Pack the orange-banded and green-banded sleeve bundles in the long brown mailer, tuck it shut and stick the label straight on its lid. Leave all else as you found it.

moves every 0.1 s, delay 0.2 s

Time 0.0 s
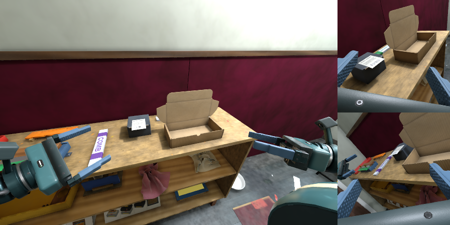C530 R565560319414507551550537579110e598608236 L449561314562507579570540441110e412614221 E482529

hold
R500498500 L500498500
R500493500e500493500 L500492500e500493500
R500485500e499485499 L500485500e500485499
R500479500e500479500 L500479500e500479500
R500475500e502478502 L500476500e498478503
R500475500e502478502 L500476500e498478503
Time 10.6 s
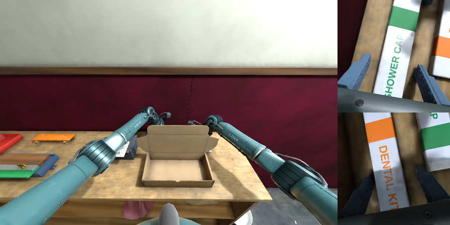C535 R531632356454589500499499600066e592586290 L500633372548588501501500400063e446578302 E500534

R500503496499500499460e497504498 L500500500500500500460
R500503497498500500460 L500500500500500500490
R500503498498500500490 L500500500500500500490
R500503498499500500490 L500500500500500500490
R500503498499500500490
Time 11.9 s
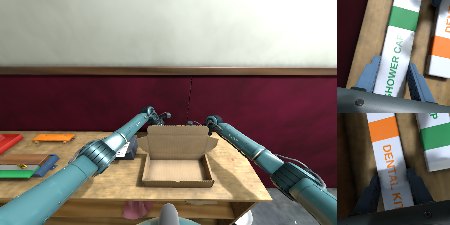C535 R531629355454589500500500600043e593585290 L500631372548588501501500400043e445578302 E500534

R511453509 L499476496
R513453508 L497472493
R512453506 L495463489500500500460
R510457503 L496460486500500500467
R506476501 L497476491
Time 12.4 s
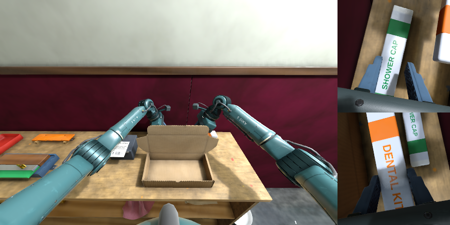C535 R536604359454589500499500600043e595573296 L499617370548588501501500400033e439578302 E500534

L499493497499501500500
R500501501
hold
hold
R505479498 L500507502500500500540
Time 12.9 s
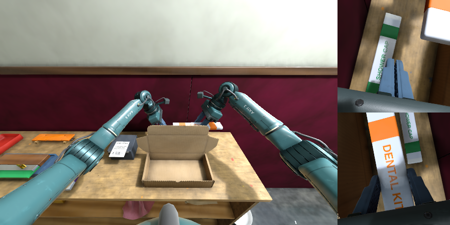C535 R538595360454589500499500600043e596570297 L498609367548588500501500400000e437577302 E500534

R509458496 L500515504500500500540
R511450494 L501517505500500500540
R511450494e509469504 L501517505500500500540
R511451495e511460504 L500516505500500500540
R511451495500499500500e510461501 L500517505500500500540
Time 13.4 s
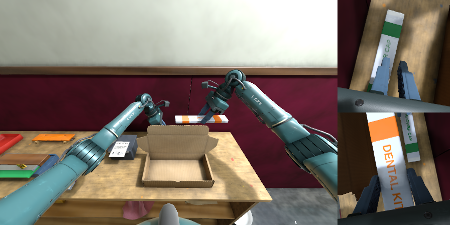C535 R542578358454589500499500600043e599560299 L498614369548588500500500400024e439577302 E500534

R510451494e509459499 L501517505500500500535
R510451495e506457498 L501517504e504499500
R511450495e503458497 L501517503e506502499
R509455495e500463497 L501517503e508503498
R506473497500500499500e498477499 L502518501
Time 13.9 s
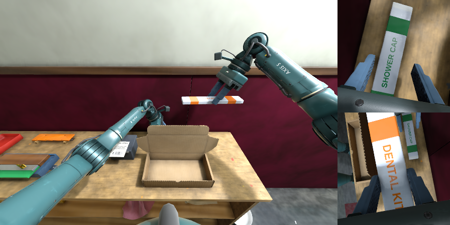C535 R548550355454589500499500600043e603537298 L498624371548588500500499400069e442578302 E500534

R502492499e500492498 L502517500
L502517500
L502514500
L501508500
hold
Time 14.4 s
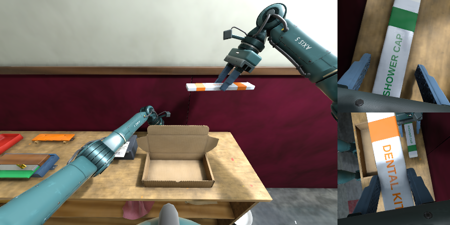C535 R550540354455589500499500600043e603531297 L499633372548588500500499400072e446579302 E500534

hold
L500503500500501500460
L500503500500500500460
L500503500500500500460
L500503500500500500460
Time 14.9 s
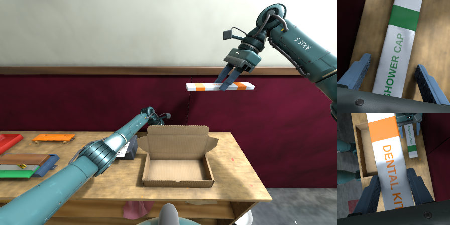C535 R550540354455589500499500600043e603531297 L500634372548588500500500400066e447578302 E500534

L500503500500500500460
L500503501500500500460
L500503501500500500490
L500503500500500500490
L500503500500500500490
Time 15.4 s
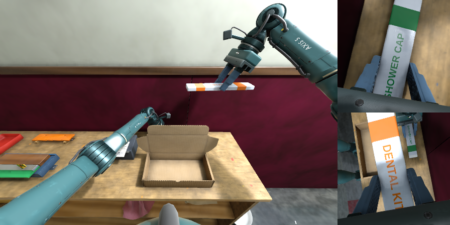C535 R550540354455589500499500600043e603531297 L500634372548588499499500400043e447578302 E500534

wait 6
R500500501
hold
hold
L500490500
L500476499
R500500500 L499464496
L498459491500500500500
L497455488
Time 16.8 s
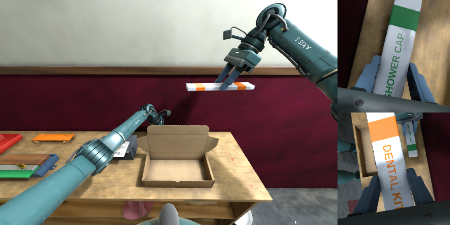C535 R550540354455589500499500600043e603531297 L499625371548588500500500400043e443578302 E500534

L497452485500500500500e484498499
L497450483e488496501
L499451484
L501450485
L502449486
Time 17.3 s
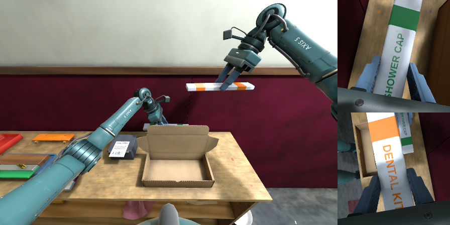C535 R550540354455589500499500600043e603531297 L498599363548588501500501400043e434576303 E500534

L503449487
L504449486e492469509
L505450486500500500500e489463509
L504449487e491460508
L505449487e493458506
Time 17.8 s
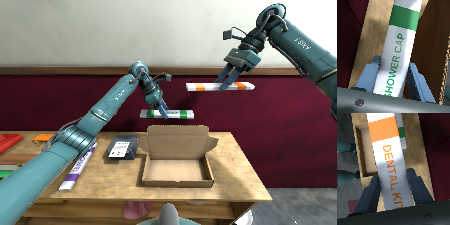C535 R550541354455589500499500600043e603531297 L500571356548588501500500400043e431562307 E500534

L504453489e495459504
L502472493e496475501
L501490498e500493500
Le500501500
hold
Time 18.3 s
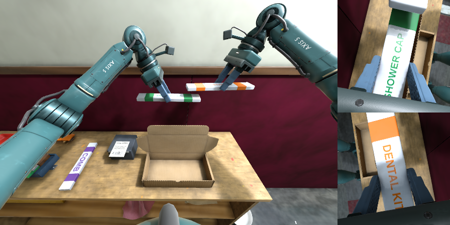C535 R550540354455589500499500600043e603531297 L502552351548588501500500400043e429546309 E500534

R500500500
hold
B496499500
B486497500
B471493500
B457490500
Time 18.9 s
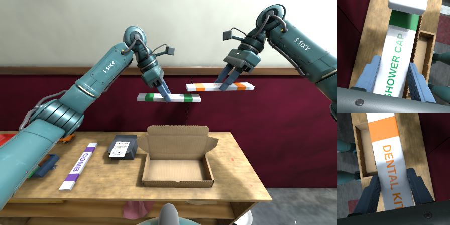C535 R550541354455589499499500600043e603531295 L502553351548588500500500400043e429546307 E500534

L501498496 B449488500
L500499498500499500500 B446488500
B448488500
B456490500
B468493499
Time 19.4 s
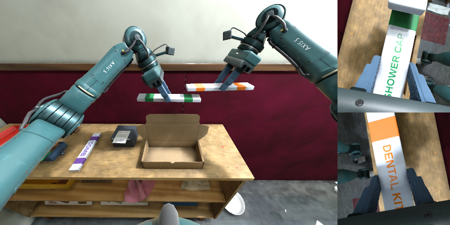C535 R550541354455589500499500600043e604531294 L502552351548588501501500400043e430546306 E500534

B484496499
hold
hold
hold
hold
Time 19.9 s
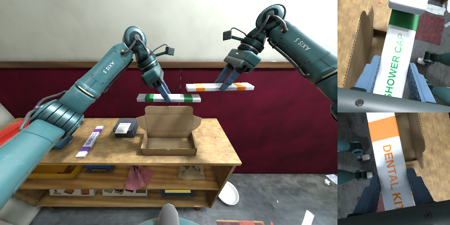C535 R550541354455589500499500600043e603531297 L502552351548588501501500400043e429546309 E500534

hold
hold
hold
hold
hold
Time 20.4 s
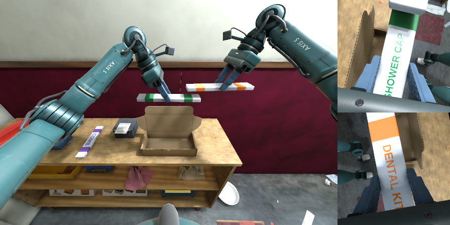C535 R550541354455589500499500600043e603531297 L502552351548588500501500400043e429546309 E500534

R500502500 L500502500
R500507500e500507500 L500507500e500507500
R500512500e500513500 L500512500e500513500
R500516500e500516500 L500516500e500516500
R500519500e500518500 L500519500e499519500
R500524500e501522499 L500524500e499523500
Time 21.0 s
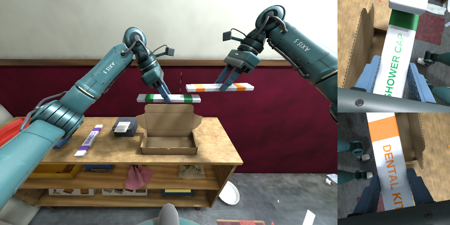C535 R550541354455589500499500600043e603532297 L502553351548588501501500400043e429547309 E500534

R500525500e501524499 L500526500e499524500
R500524500e501524500 L500524500e499523500
R500520500e500521500 L499520500e500520500
R500519500e500519500 L500518500e500519500
R500518500e500518500 L500518500e500518500
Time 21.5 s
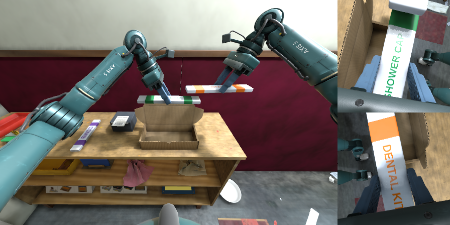C535 R550543354455589500499500600043e603532297 L502554351548588500501500400043e428548309 E500534

R500518500e500518500 L500518500e500518500
R500518500e500518500 L500518500e500518500
R500518500e500518500 L500517500e500518500
R500518500e500518500 L500517500e500518500
R501517500e500518500 L500518500e500518500
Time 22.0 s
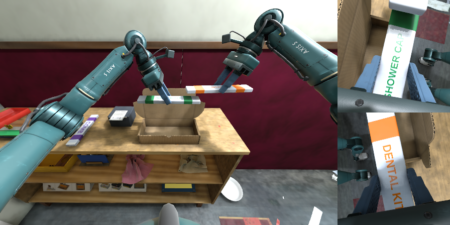C535 R550543354455589500499500600043e604533297 L502555351548588501501500400043e428548309 E500534

R501517500e500518500 L500518499e500518500
R500517500e500517500 L500516499e500517500
R500516499e500516500 L500516500e500516500
R500516499e500517500 L500517500e500517500
R500517500e499518500 L500517500e500518500
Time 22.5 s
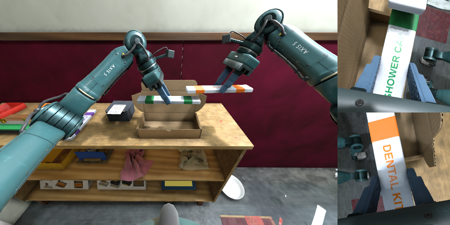C535 R550543354455589500499500600043e604532297 L502554351548588501501500400043e428547309 E500534

R499520500e499520500 L500519500e500520500
R500521500e500521500 L500521500e500521500
R500520500e500521500 L500521500e500521500
R500519500e500520500 L500520500e500520500
R500519500e500519500 L500519500e500519500
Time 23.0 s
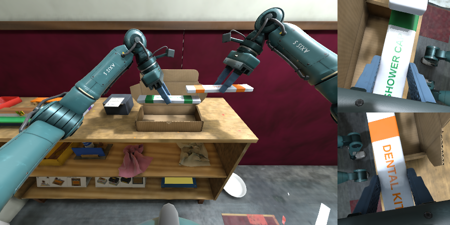C535 R550542354455589500499500600043e603532297 L502554351548588500501500400043e428547309 E500534

R500519500e500518500 L500518500e500518500
R500518500e500518500 L500517500e501518500
R500514500e499515500 L500514500e501515500
R500510500e498513501 L500510500e501512501
R500504500 L499505500e502507501
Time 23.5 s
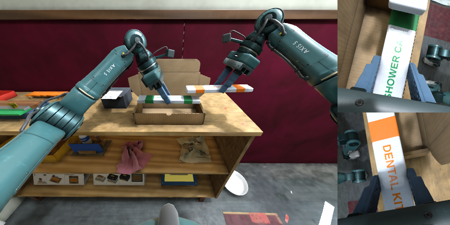C535 R550542354455589500499500600043e603532297 L502554351548588500501500400043e429547309 E500534

Le499501500
L500500500
R500501500
hold
hold
